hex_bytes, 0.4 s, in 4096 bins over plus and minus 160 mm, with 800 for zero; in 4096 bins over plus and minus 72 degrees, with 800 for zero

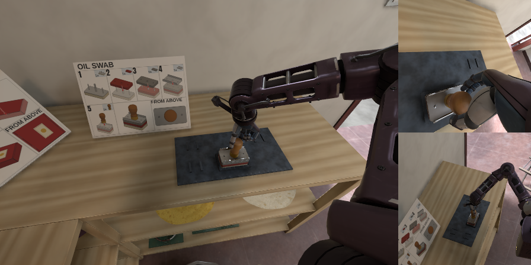R 125 430 364, -22 93 -28, 68 35 64, 46, tips 13 10 105, 20 69 105, 5 69 105, -8 34 56, -18 33 50. Camera 542, 0 72 69, 100 0 0

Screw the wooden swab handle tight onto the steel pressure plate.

8167E97FC8055F42DB6C5800800800800800800800800800800800800800800800
